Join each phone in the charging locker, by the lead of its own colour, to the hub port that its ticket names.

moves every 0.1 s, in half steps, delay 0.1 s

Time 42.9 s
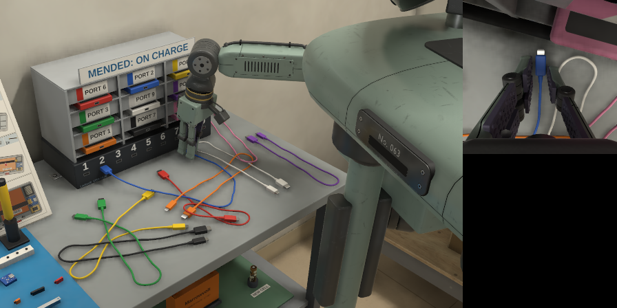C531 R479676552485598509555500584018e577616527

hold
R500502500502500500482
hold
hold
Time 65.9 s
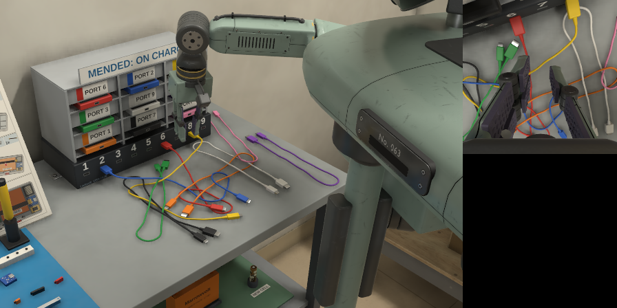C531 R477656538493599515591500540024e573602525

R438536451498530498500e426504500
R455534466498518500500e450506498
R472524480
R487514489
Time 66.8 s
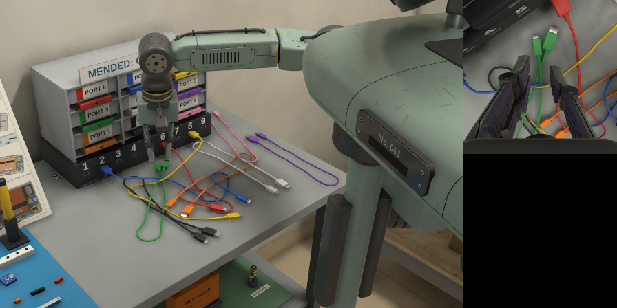C531 R464665528497599514598500521024e556604525

R500508498
R500518496496500498500
R502530494492500499500
R502540494490500499500
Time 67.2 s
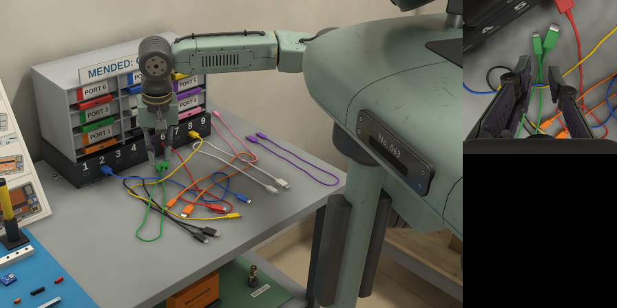C531 R464667527498599512598500521021e555605525

R500544496492500499500
R500540498e496520504
R502526496e500506502
R503512492
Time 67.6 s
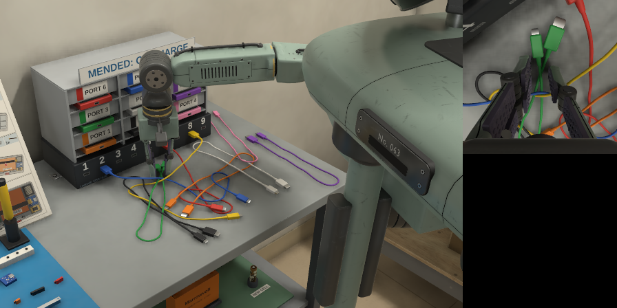C531 R464676527498600507598500521021e555611527

R504504494
hold
hold
R502500500500500500479
hold
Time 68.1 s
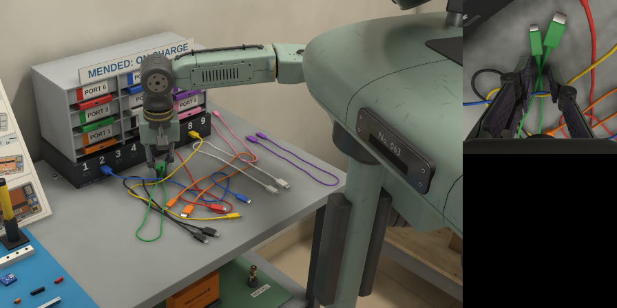C531 R464677526498600507598500521021e555611527

hold
hold
hold
hold
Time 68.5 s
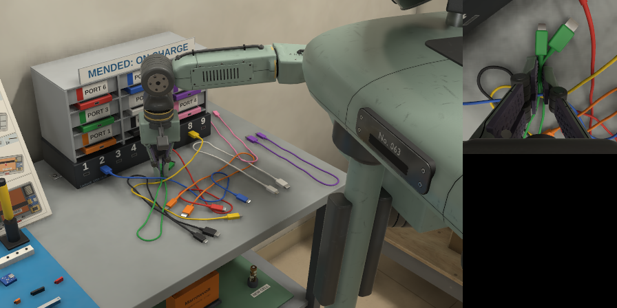C531 R464677526498600507598500521004e556611527

hold
hold
hold
hold
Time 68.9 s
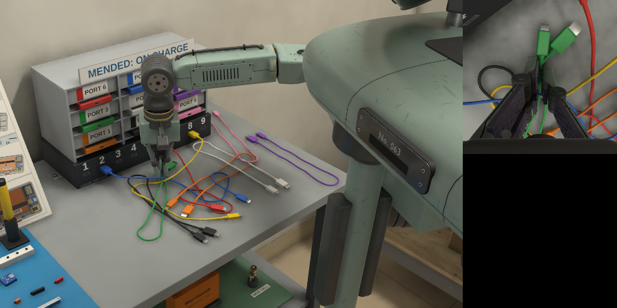C531 R464677526498600507598500521003e556611527

R498488500500498500500
R494472496500492500500
R489456489500470498500
R482448477500446498500e485480493
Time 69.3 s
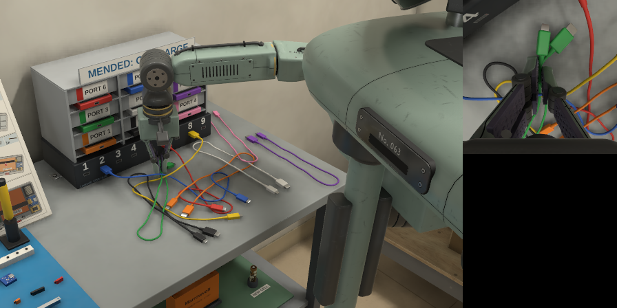C531 R464673525498600507597500526003e555610526

R475456466500428500500e481486493
R472472456500422500500e478498496
R472486454500418500500e476508498
R472492454500418500500e476510498
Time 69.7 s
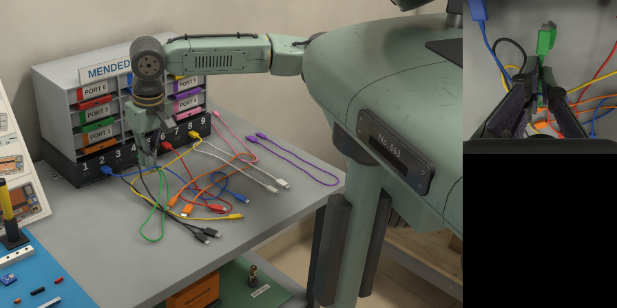C531 R458665517495600505569499572003e552607525

R474498454498416500500e476514498
R476500454498416500500e474516498
R476504456500416500500e470516496
R476506454500414500500e465518495
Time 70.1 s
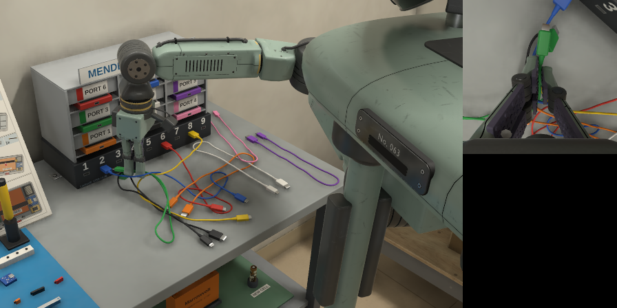C531 R453664508493600501515500599003e546610525

R474512452498414500500e463518493
R472516452498416500500
R472522452500418500500
R472530452500422500500
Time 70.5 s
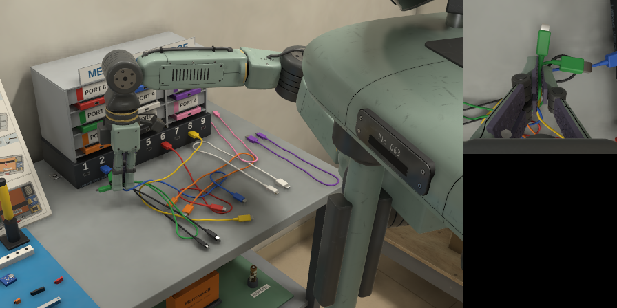C531 R447667498494600497454500589003e539614524

R475538460500438500500e463524489
R480540472500456500500e471518490
R489530483500476500500
R493520491
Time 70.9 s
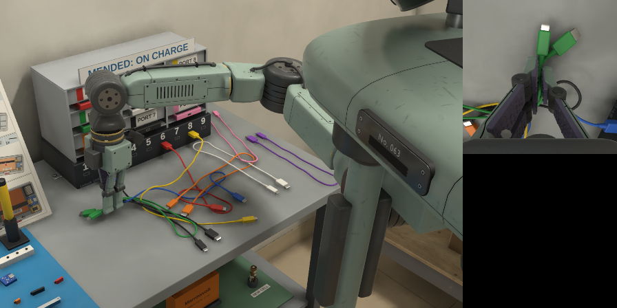C531 R442675490496600495422500562003e531620521

hold
R500502500
hold
hold
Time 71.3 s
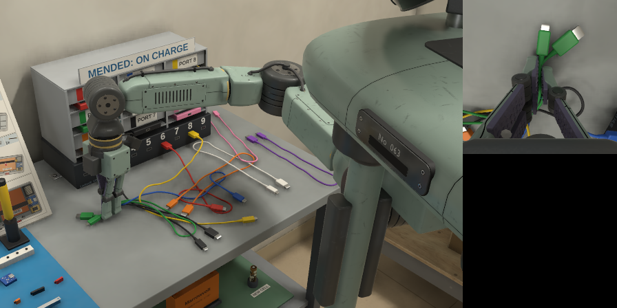C531 R441677490496600495421500561003e530621521

R500500500500500500510
R500500500500500500507
hold
hold
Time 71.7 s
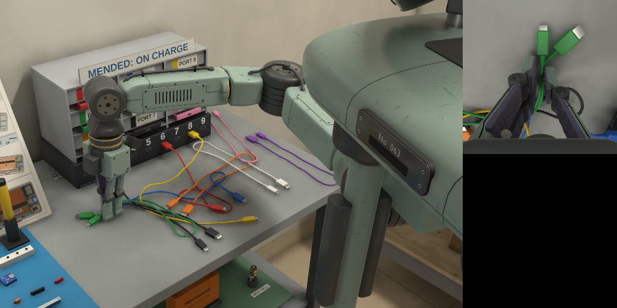C531 R441677490496600495421500562010e530621521

R500498500
R500488500
R500474502500502500500
R498458500498512502500
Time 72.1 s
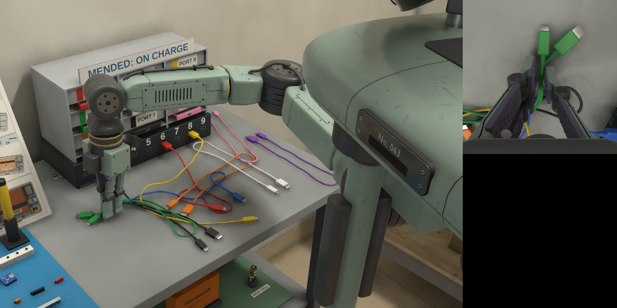C531 R442675490496600495421500562010e530621521

R494450498498530502500
R492462499496554504500e506474500
R490478497495574506500e510478501
R490488495495584508500e508484501
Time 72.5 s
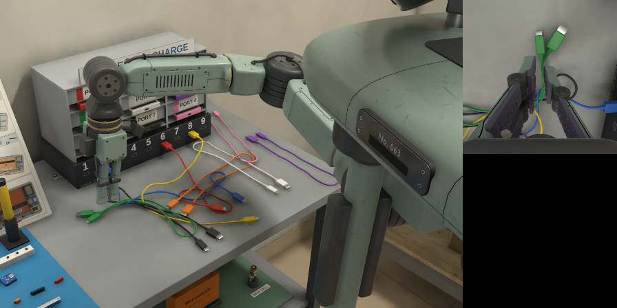C531 R440666490491599495442499582010e530616521

R487490493497584508536e506482500
R486494495499570508500
R485496493498554506500
R483500493498530504500
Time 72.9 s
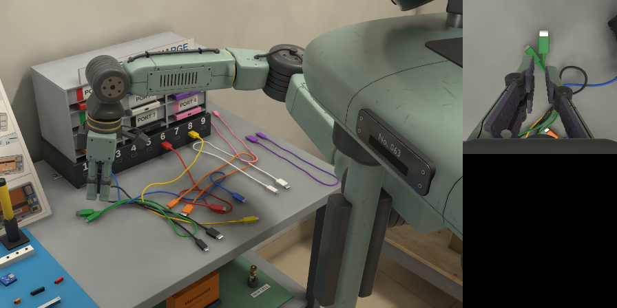C531 R437665488484599500495500600017e532613521

R484500495
R490500497
hold
hold
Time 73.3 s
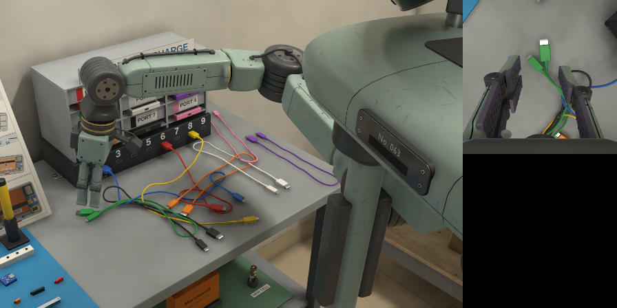C531 R435665487482598501503500600046e529612520

hold
R492506501500498498479
R480512502500496498500
R462520505500490498500
R452528506500484498500e458516481
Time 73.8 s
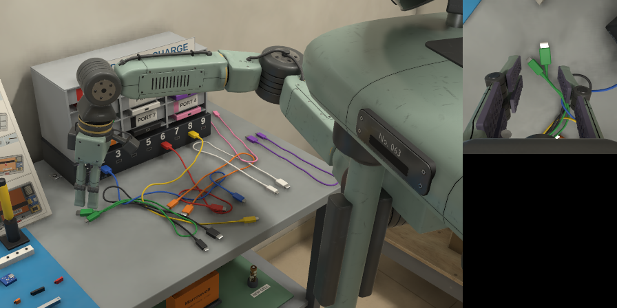C531 R433666488483599500501500600042e527613519

R456538506502484498500e460516481
R470542504502488500500e473520488
R484536503e488516495
R494522500e494512498
